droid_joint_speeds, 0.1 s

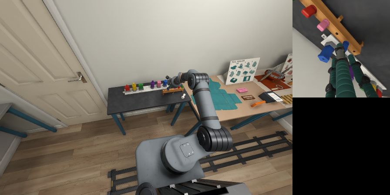R joints 80 -72 68 66 13 18 61, 707 -214 119, 51 1 -86, -86 -2 -51, 36. Torso joints 875. Base. Head -9 52. Camera 14 157 882, 61 -10 -79, -16 -99 0

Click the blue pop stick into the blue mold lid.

[-0.12, 0.16, 0.19, -0.26, 0.10, 0.15, -0.20, 0.72, 0.000, 0.000, 0.000, 0.00, 0.00, 0.00]
